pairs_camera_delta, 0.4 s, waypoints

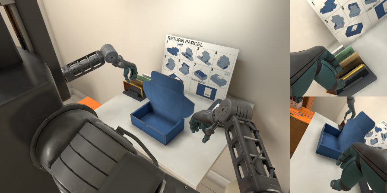R 207 146 779, 5 77 63, -44 -55 71, 41, tips 15 19 124, 21 75 126, 4 75 126, -13 75 122. L -80 -96 1168, 7 81 58, -70 46 -55, 21, tips 15 -29 124, 21 -65 125, 4 -65 125, -12 -65 121. Base. Camera 1525, -8 -81 -58

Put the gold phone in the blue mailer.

R: position x=+0 y=+1 z=+0 rotation rx=+0.0 ry=-0.1 rz=+0.1 grip=+1 thumb thumb_x=+0 thumb_y=+0 thumb_z=+0 index index_x=+0 index_y=-1 index_z=+0 middle middle_x=+0 middle_y=-1 middle_z=+0 ring ring_x=+0 ring_y=+0 ring_z=+0 | L: position x=+6 y=+24 z=+21 rotation rx=+0.2 ry=+0.9 rz=+0.8 grip=-1 thumb thumb_x=+0 thumb_y=+0 thumb_z=+0 middle middle_x=+0 middle_y=-1 middle_z=+0 ring ring_x=+0 ring_y=+0 ring_z=+0
